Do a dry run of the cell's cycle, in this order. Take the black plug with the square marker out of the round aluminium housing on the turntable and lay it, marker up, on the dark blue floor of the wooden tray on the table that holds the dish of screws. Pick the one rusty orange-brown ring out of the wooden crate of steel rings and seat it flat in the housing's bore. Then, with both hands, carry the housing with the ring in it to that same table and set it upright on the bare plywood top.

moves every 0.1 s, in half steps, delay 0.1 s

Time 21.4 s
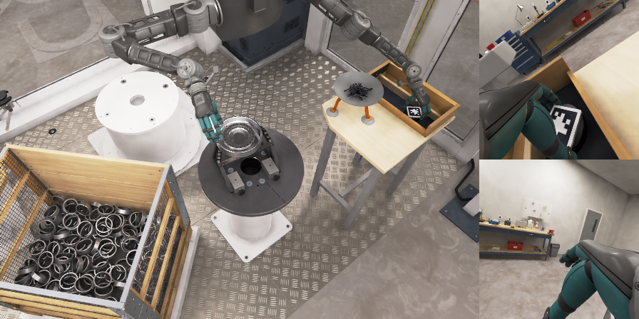C556 R478738443542584465502461408096t515488623i521606624m504606625r487607622e379712530 L709846555501600499436501577083t515502624i524405625m506403625r490458557e623753603

hold
R515504504498492501500 L497504502t500496500i499502500m501502500
R534510508498482504500 L498500501t499500500i500501500m500500501
R551514514498472504500 L500498500t500502500i500498500m500498500e508500516
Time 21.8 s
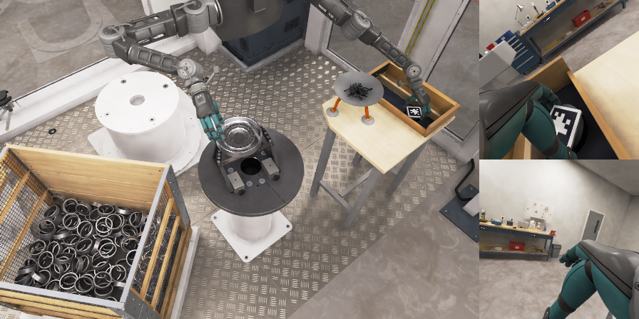C556 R482739444543584467508460409096t515488623i521606624m504606625r487607622e380712528 L709846555501600500436501577084t515503624i524404625m506403625r490458557e623753603

R559516520496468505500 L502496499501500502500t500504500i500496500m500496500e512500528
R565518528497464507500 L503492498t501509499i500490499m500490500r500501502e511496524
R568518533497464507500 L506484494r500501505e510492518
R566516537496464505500 L507476493t500505499m500495500r500501505e516488535
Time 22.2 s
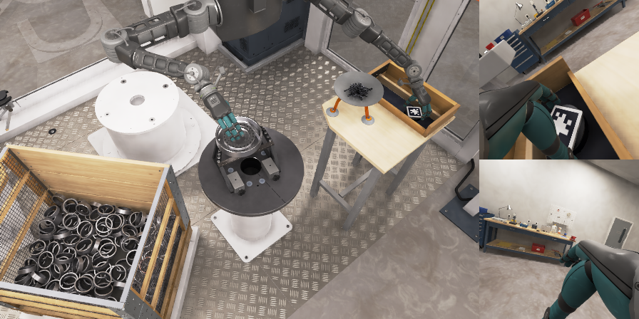C556 R493742449546585476529459413096t515488623i521606624m504606625r487607622e382713524 L710845555500600500436500577096t515510624i524396625m506396625r490458558e625753607

R565520546496464505500 L502472499r500501506e525484563
R563520554499464506500 L499466506r500501505e529474575
R564518558497464507500 L496454505
R562518559496464505500 L491438501
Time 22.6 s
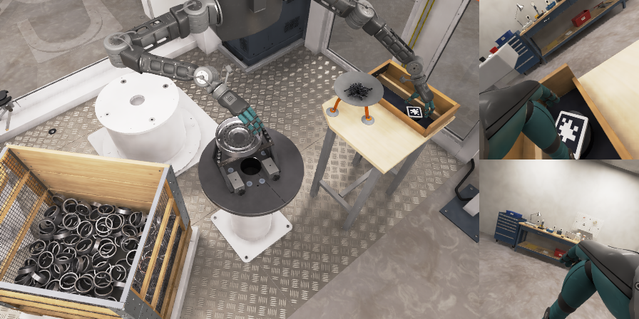C556 R507746459548587486552459425096t515488623i521606624m504606625r487607622e386713518 L710838554500600500436500577096t515513623i524394624m506393625r490460565e630749617

R561518565496464505500 L488424503
R558518572496464505500 L486418505
R555516571498468504500 L487418502
R541512557498476504500 L488430501
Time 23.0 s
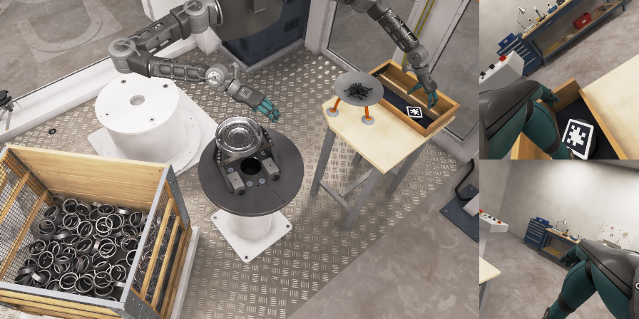C556 R521750475547588497572460444096t515488623i521606624m504606625r487607622e392715510 L707821555500600500436500577096t515513623i524394624m506393625r490460566e636736635

R527508540499482503500 L491448501
R512504521 L494472502
R504502507
hold
